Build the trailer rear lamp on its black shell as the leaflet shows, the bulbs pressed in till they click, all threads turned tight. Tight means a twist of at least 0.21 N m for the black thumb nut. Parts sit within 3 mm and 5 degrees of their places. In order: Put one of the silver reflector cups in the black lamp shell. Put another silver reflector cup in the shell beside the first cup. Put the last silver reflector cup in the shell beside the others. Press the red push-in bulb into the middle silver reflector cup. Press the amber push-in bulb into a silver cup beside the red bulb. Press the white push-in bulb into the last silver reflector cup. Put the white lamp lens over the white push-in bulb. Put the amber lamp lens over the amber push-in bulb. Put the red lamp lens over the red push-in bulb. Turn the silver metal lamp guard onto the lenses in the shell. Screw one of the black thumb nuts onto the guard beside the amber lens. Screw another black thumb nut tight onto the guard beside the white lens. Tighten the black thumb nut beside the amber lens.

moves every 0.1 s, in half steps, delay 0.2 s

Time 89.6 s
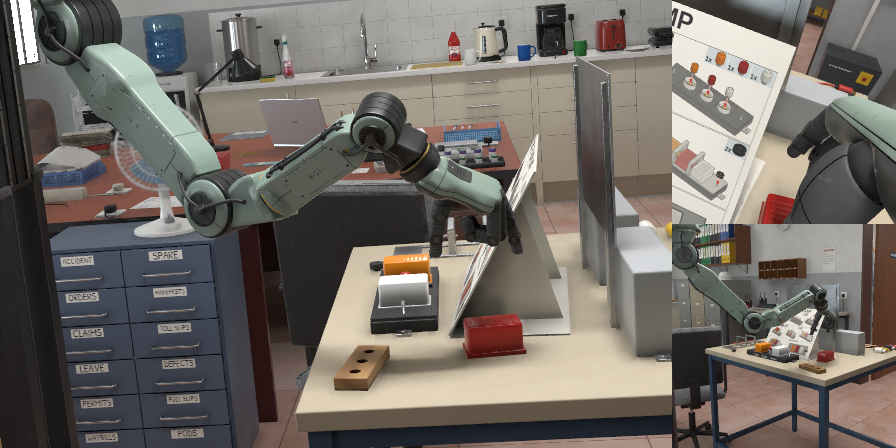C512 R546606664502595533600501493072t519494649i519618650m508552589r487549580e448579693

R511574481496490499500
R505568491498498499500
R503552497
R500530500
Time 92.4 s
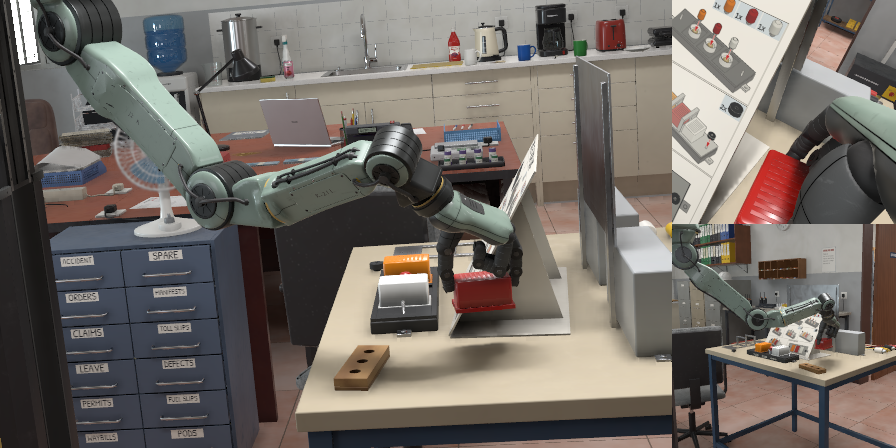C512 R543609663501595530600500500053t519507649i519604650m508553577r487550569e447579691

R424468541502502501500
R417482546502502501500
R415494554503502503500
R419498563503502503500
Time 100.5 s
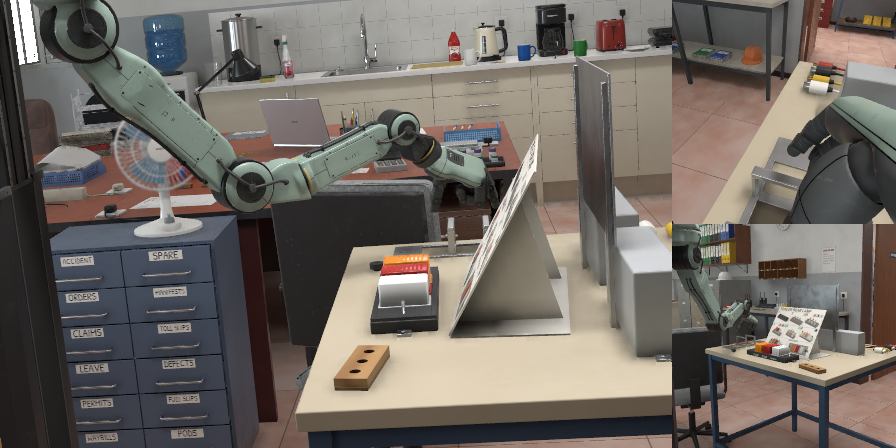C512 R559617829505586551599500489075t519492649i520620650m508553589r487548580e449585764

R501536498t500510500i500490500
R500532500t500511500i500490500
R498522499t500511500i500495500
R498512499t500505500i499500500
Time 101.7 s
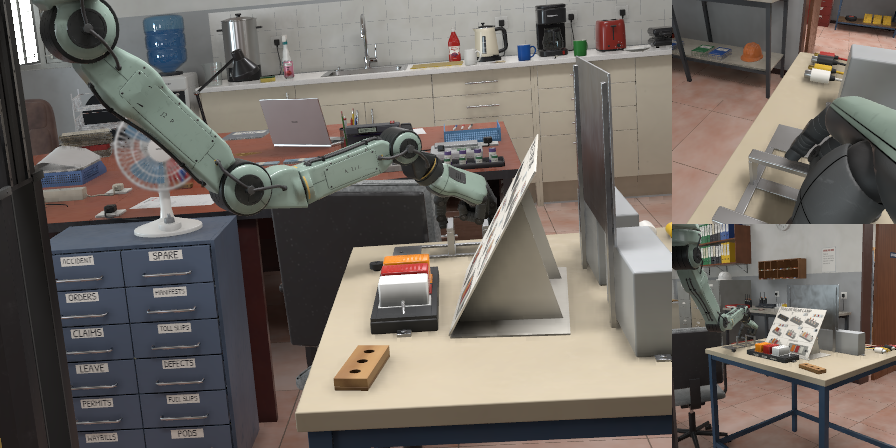C512 R559626829505586551599500489054t520507649i520607650m508553584r487548574e448586763

R494426495t502531497i503468498m500500496r500501497
R486410488t502529497i503469498r500501497
R471406478t502528498i502471498m500500497r500501497
R456414466t502526498i502472498m500501497
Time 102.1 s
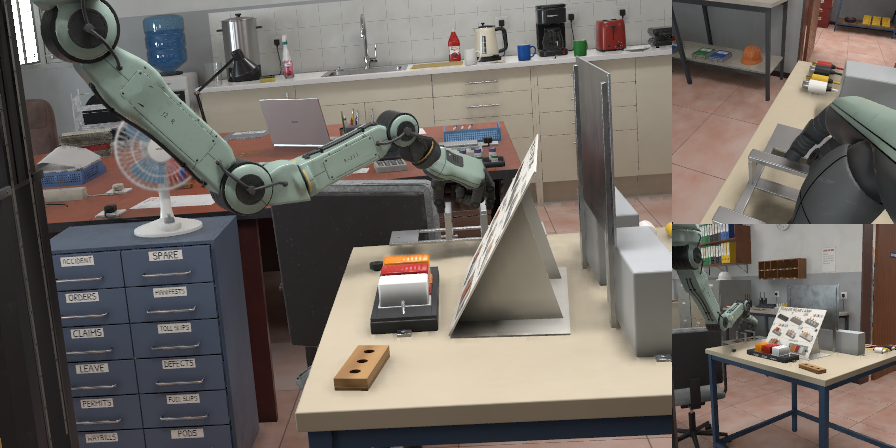C512 R558612828506586551599500489054t519507649i520607650m508553579r487550570e448586763

R438432453i502473499r500501498
R426450446t502525499r500502499
R419470440
R416482438502500501500
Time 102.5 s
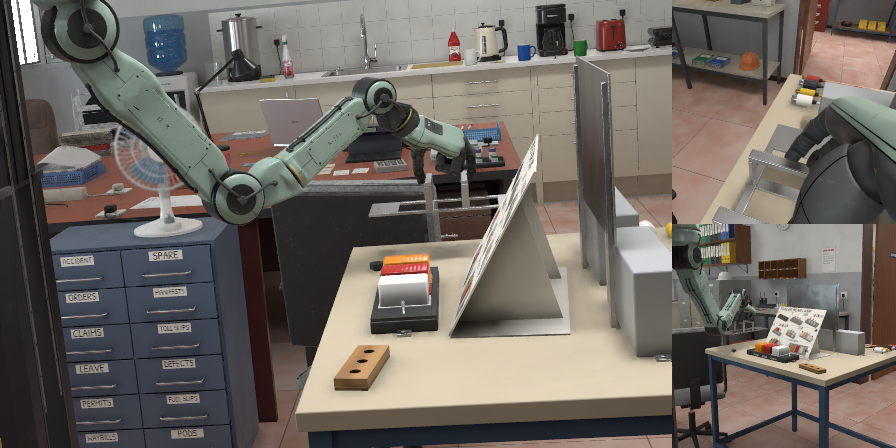C512 R542596817506586551599500488055t519506649i520607650m508554576r487551568e441592759

R419492438502506501500t502530498i502471498
R426498438499514502500t503534497i503468497
R439500442499524502500t503535496i503466497
R451498446500532503500
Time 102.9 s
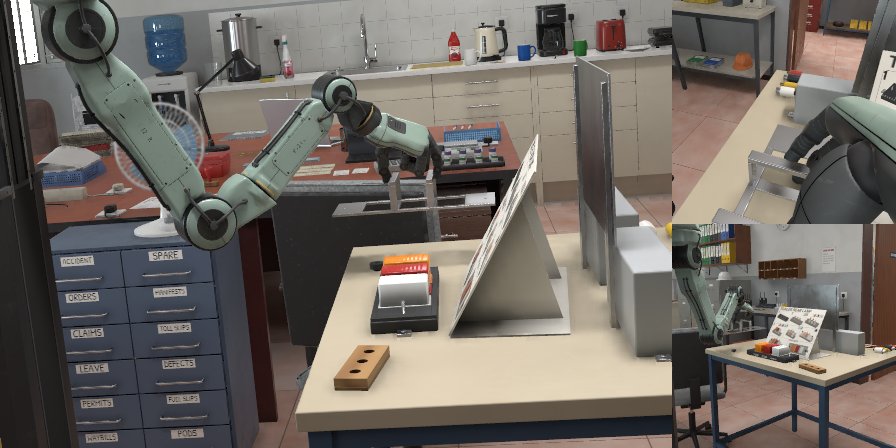C512 R525595803511585551598499480055t519506649i520606650m508554576r487552568e427601752

R459498450500536503500
R467498452499536502500
R473500451499536502500t503533497i502467497
R477500452499536502500
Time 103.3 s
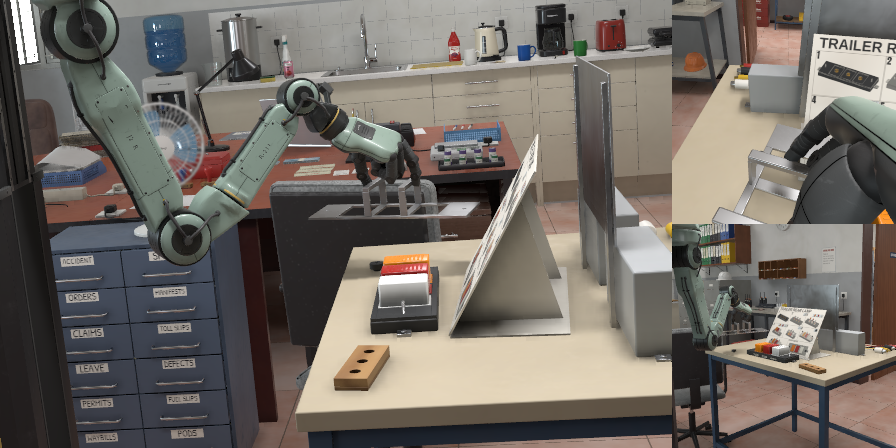C512 R517595792524585546589500454055t519507649i520607650m508554576r487552568e417605749

R483498452499536502500t503531497i503468497
R484498453499536502500
R489498454500536500500i503469498
R493498455498536499500t502530497
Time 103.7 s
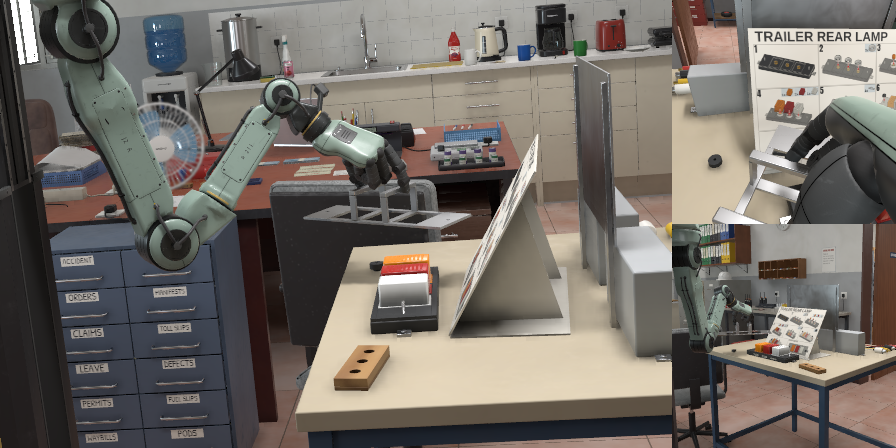C512 R514595782534586539575501434055t519506649i519607650m508554576r487552568e413606748

R496498455497538500500i502470498
R497498453499538502500
R500498453500536500500
R504498454500536500500
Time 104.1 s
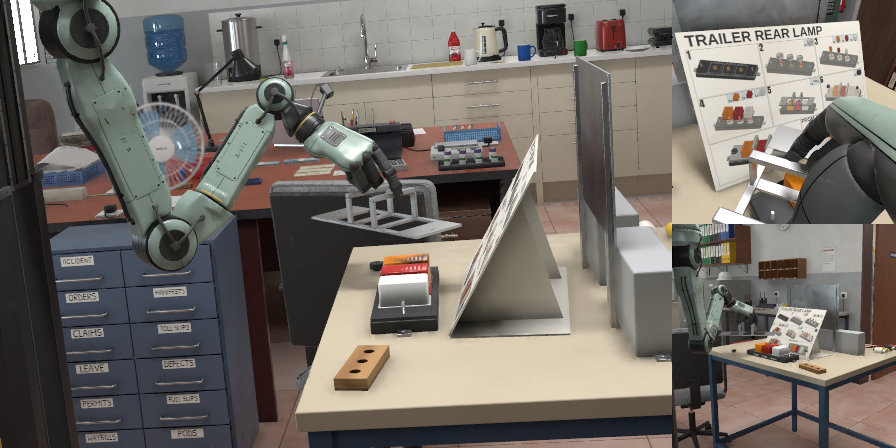C512 R513595772544586528553501415055t519506649i519607650m508554576r487552568e413606749

R506498453499536502500
R507498451499538502500
R508498450499538502500
R510498448498536499500
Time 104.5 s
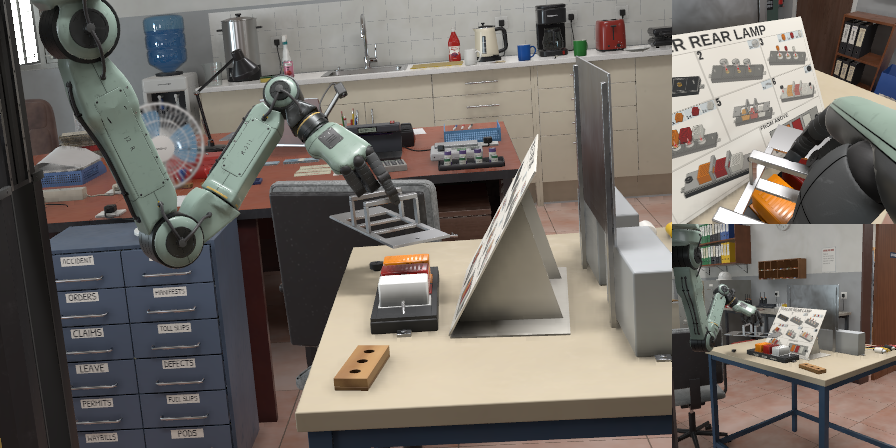C512 R514595760549586515527501404055t519506649i519607650m508554576r487552568e417605750

R510500441498534499500
R511502437498534499500
R511510431498528499500
R512520429499522502500
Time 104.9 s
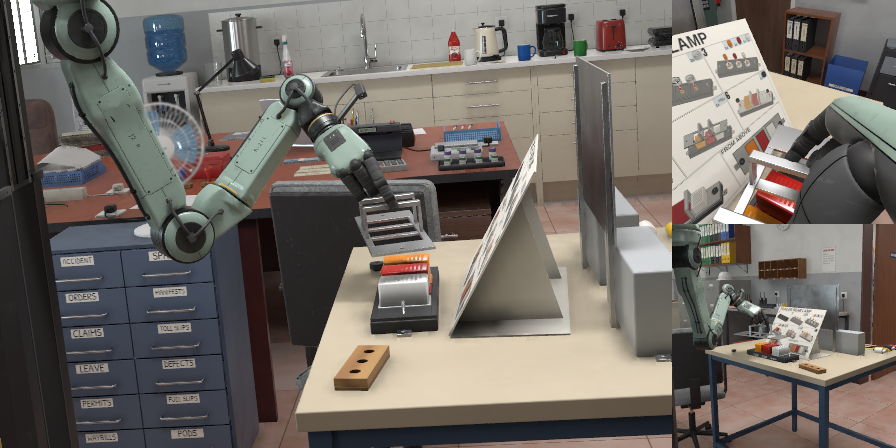C512 R517596747552585501501500400055t519506649i519607650m508554576r487552568e422603750

R509532445500512503500
R505536465
R500522484
R498504496
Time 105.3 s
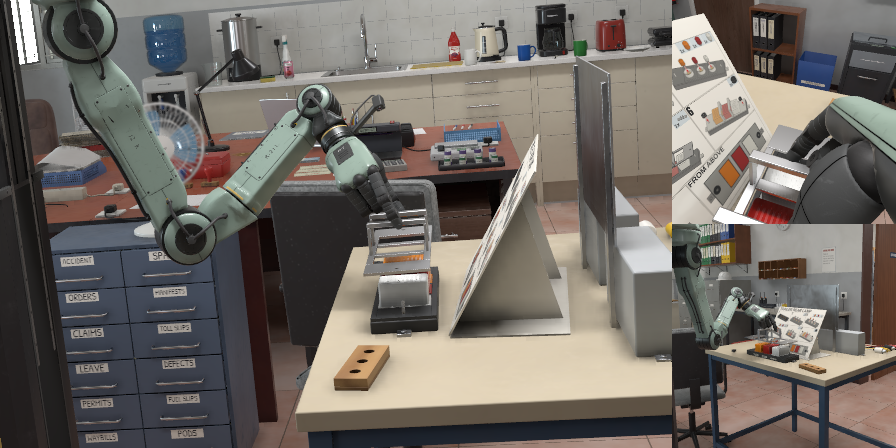C512 R519603734551586496490501400055t519506649i519607650m508554576r487552568e421604746

hold
hold
R500510500
R500520500
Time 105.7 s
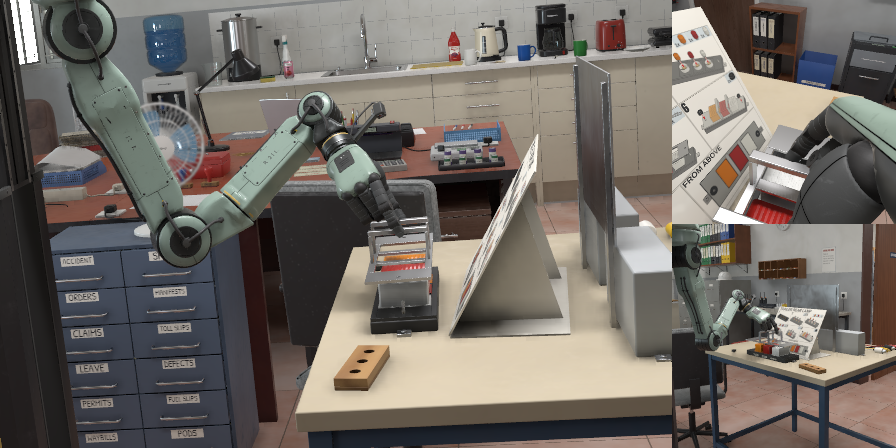C512 R519603734551586495491500400055t519506649i519607650m508554576r487552568e420604746

R497514500
R497504500
hold
R500498500
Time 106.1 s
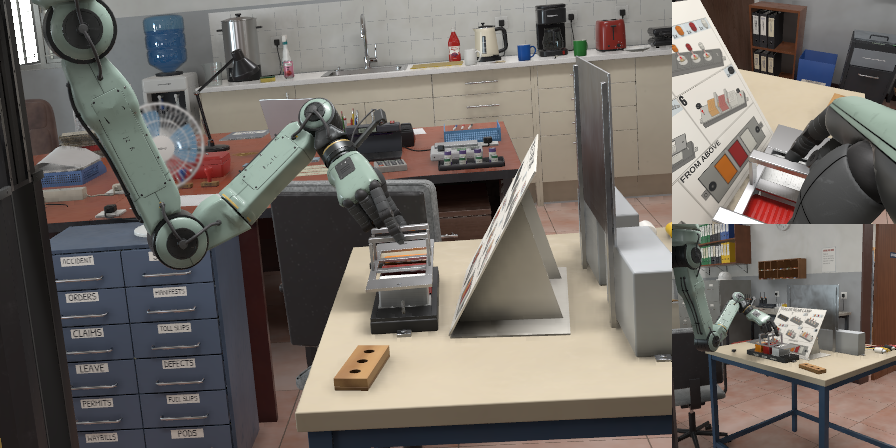C512 R519607734551586495491500400055t519506649i519607650m508554576r487552568e419605745

hold
R504498498
R508500499499500502500
R507502498
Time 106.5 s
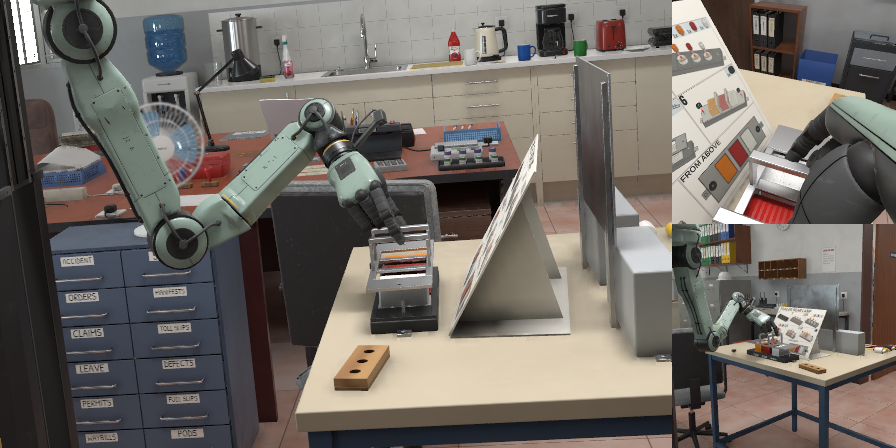C512 R519607733551586495491500400055t519506649i519607650m508554576r487552568e419605745

R503506500
R499508502t501529498
R497508500
R498508499
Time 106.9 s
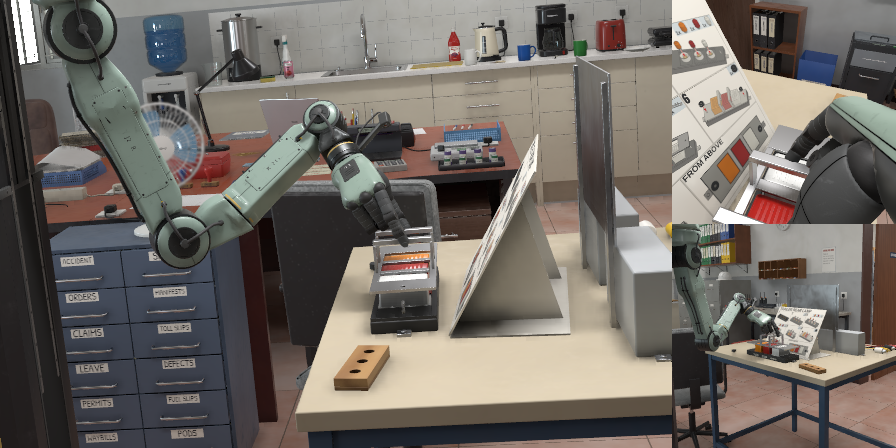C512 R520609733550586495491500400055t519506649i519607650m508554576r487552568e419604745

R500508500
R500506500t502531497i504469498
R500506500t502532497i504468497
R497508500
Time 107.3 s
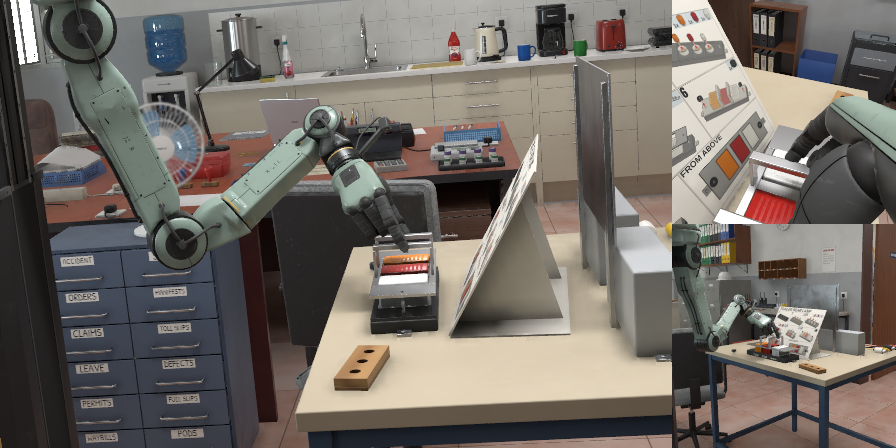C512 R520611733550586495491500400055t518506649i519607650m508554576r487552568e418605745

R497508500
R500508500
R500508500
R498508499
